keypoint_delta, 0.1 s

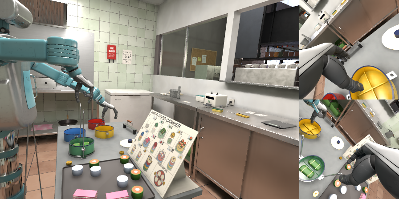R -338 176 916, -8 99 -10, 85 12 52, 25, tips 15 19 124, 15 74 125, 6 43 74. L -275 365 1265, 4 100 3, -83 5 -56, 81, tips 15 1 124, 21 -95 125, 4 -95 126. Base. Camera 1279, 1 16 99, 100 -6 0

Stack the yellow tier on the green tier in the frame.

R535517466509501490513499500t500499500i500501500m500500500 L500500500496500498504499503t500501500i500500500m500499500 B500500500
